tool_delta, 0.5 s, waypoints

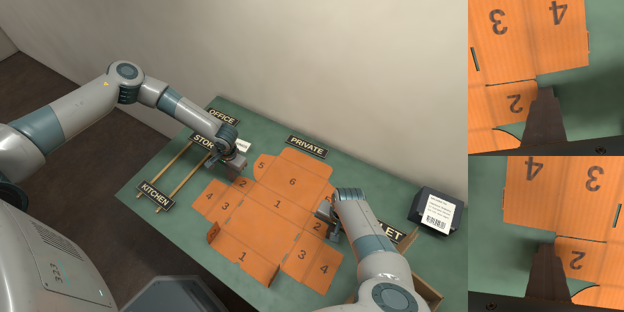R 241 934 314, 1 100 0, -81 1 58, 0. L -92 934 554, -1 100 0, -81 0 58, 0. Base. Camera 946, -7 81 58, 100 9 0

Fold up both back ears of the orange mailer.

R500506480499500500500 L500492480501500500500
